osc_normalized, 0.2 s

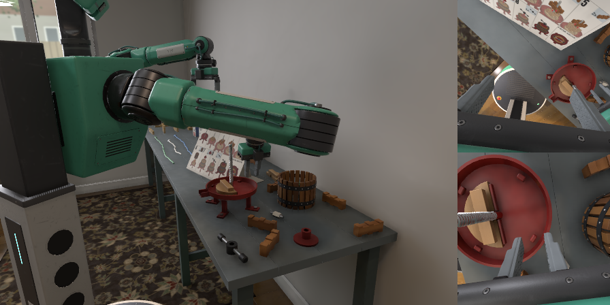R 475 -320 145, 15 20 -97, 80 -60 0, 30. L 576 -43 410, 0 0 -100, 0 -100 0, 110. Base. Camera -437 -819 512, 81 53 -27, 54 -84 -3

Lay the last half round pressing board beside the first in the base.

[0.269, -0.138, 0.022, 0.003, 0.003, -0.023, 0.45, 0.000, 0.000, 0.000, 0.000, 0.000, 0.000, -1.00, 0.000, 0.000, 0.000]
